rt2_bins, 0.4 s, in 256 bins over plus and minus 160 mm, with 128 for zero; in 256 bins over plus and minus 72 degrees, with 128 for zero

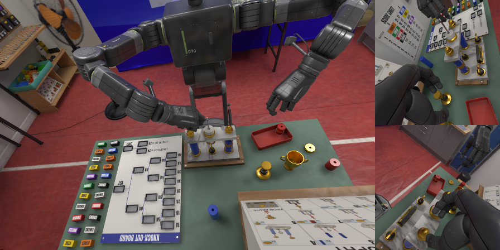R 448 -61 1125, -15 -2 -99, -19 98 1, 38, tips 15 20 124, 24 73 125, 6 74 125, -10 40 66, -21 39 60. L 416 254 1132, 0 0 -100, -53 85 -1, 38, tips 15 -21 124, 24 -73 125, 6 -74 126, -10 -40 66, -21 -39 59. Base. Camera 828 28 1641, -59 -15 -80, -1 98 -18

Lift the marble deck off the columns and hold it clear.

0 128 130 127 129 133 73 152 128 128 128 128 128 128 128 128 128 128 128 128 128 128 128 128 129 128 128 128 127 154 128 128 128 128 128 128 128 128 128 128 128 128 128 128 128 128 128 128
